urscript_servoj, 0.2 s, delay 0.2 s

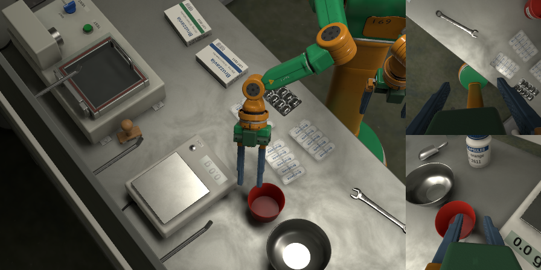R joints 109 -14 121 95 122 62 93, 520 -305 107, 69 5 -72, -9 -99 -15, 34. L joints 128 -15 -111 33 135 -106 47, 381 -26 256, 0 0 -100, 0 -100 0, 80. Torso joints 837. Camera 1179 -299 1570, -46 -8 -88, -13 99 -2
servoj([1.9009, -0.2482, 2.1045, 1.6529, 2.1283, 1.0773, 1.6237]) # right
rq_move(147) # right
servoj([2.2380, -0.2674, -1.9353, 0.5673, 2.3617, -1.8437, 0.8270]) # left
rq_move(0) # left
set_torso([0.837])

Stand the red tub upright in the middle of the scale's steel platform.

servoj([1.8903, -0.2498, 2.1134, 1.6442, 2.1591, 1.0652, 1.6129]) # right
servoj([2.2367, -0.2683, -1.9355, 0.5646, 2.3617, -1.8449, 0.8257]) # left
